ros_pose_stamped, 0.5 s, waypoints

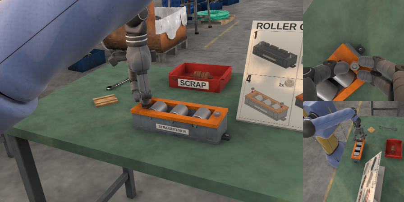R 619 -98 921, 0 0 -100, 56 83 0, 15, tips 0 -20 159, 15 18 160, -15 18 160. Base. Camera 63 -713 1306, 63 65 -42, 69 -72 -8
pose: {position: {x: 0.6192, y: -0.0977, z: 0.9211}, orientation: {x: -0.292, y: -0.956, z: 0.000, w: 0.001}}
gripper: {position: 0.0152}
thumb: {thumb_x: 0.0000, thumb_y: -0.0198, thumb_z: 0.1585}
index: {index_x: 0.0152, index_y: 0.0180, index_z: 0.1600}
middle: {middle_x: -0.0152, middle_y: 0.0178, middle_z: 0.1598}
base: {forward: 0.0000, left: 0.0000, turn_left: 0.000}

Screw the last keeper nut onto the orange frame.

pose: {position: {x: 0.6213, y: -0.0988, z: 0.9210}, orientation: {x: 0.164, y: -0.986, z: -0.001, w: 0.002}}
gripper: {position: 0.0155}
thumb: {thumb_x: 0.0000, thumb_y: -0.0197, thumb_z: 0.1586}
index: {index_x: 0.0152, index_y: 0.0177, index_z: 0.1602}
middle: {middle_x: -0.0152, middle_y: 0.0180, middle_z: 0.1597}
